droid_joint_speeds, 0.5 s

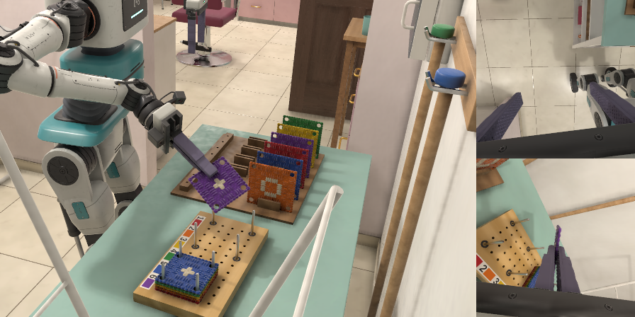R joints 77 93 -104 135 2 -66 33, 471 -472 192, 80 -41 -44, 18 -53 82, 5. L joints 92 98 -75 144 104 -100 47, 241 350 222, 0 0 -100, 0 -100 0, 128. Torso joints 392. Base. Camera 668 -1453 775, -12 87 -48, 98 17 6

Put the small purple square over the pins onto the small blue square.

[-0.22, 0.23, -0.45, -0.64, -1.74, 0.58, 0.96, 1.00, -0.05, -0.01, 0.08, -0.01, 0.03, -0.02, 0.00, 0.00, -0.008, 0.000, 0.000, 0.000]
